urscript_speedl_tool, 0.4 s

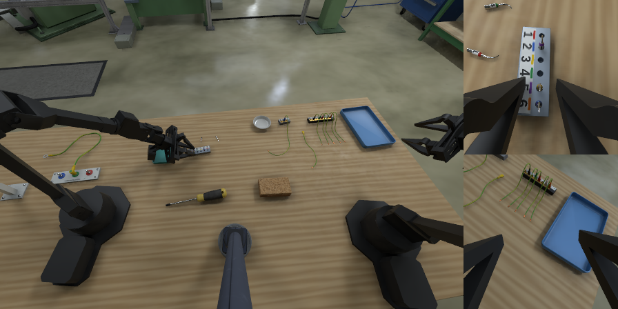R 557 456 371, -34 67 66, 71 -27 65, 66. L -159 630 422, 63 77 14, 21 0 -98, 27. Camera 1455, 0 84 54, 100 0 0

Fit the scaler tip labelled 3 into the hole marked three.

speedl(in_tool([0.000, 0.000, 0.000, 0.00, 0.00, 0.00]), a=5) # right
rq_move(0) # right
speedl(in_tool([-0.001, -0.002, 0.000, 0.00, 0.00, -0.02]), a=5) # left
rq_move(255) # left
